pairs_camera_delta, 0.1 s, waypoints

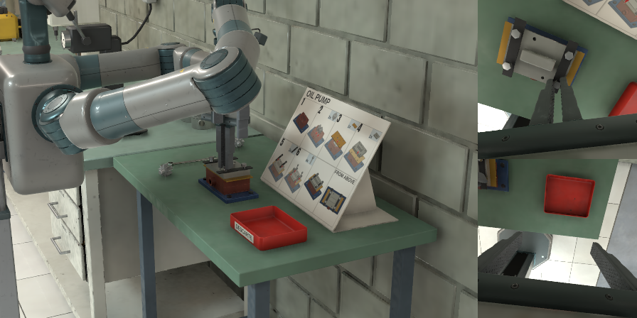R -21 -78 1761, 0 95 31, 42 28 -86, 128. L -36 12 2068, 0 95 31, 83 18 -53, 12. Camera 756, 0 -95 -31

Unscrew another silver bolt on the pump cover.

R: position x=+0 y=+0 z=+0 rotation rx=+0.0 ry=+0.0 rz=-0.1 | L: position x=+0 y=+0 z=+0 rotation rx=+0.0 ry=+0.5 rz=+0.1 grip=+10
